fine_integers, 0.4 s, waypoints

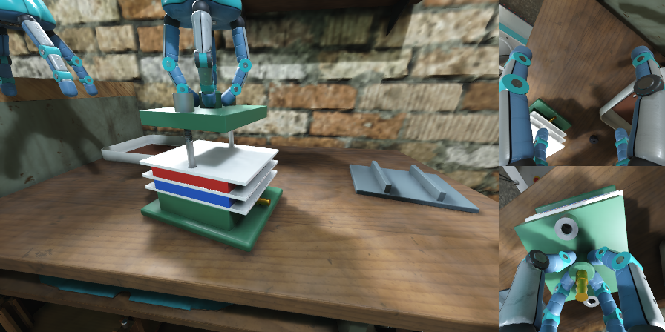R 411 108 162, 0 0 -100, 96 28 0, 22, tips 0 -18 123, 18 0 123, 0 17 123, -18 0 123. L 405 365 171, -1 0 -100, 17 98 0, 126, tips 0 73 123, 73 0 123, 0 -72 123, -72 0 123. Base. Head 10 22. Camera 171 16 170, 91 16 -38, 18 -98 0
41130,10849,16223,-18824,-25133,-37,2232,0,-1827,12284,1772,0,12340,0,1744,12326,-1787,0,12304,40503,36530,17110,-2713,-31191,47,12610,0,7270,12347,7311,0,12326,0,-7237,12319,-7246,0,12306,0,0,0,1762,3834

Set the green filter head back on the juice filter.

41124,10847,15151,-18827,-25131,-46,783,0,-549,11671,-328,300,11239,100,-258,11228,213,200,11204,43725,32896,15996,-2742,-31198,59,10177,0,5749,12294,5515,0,12297,0,-5510,12274,-5368,0,12263,0,0,0,1764,3834
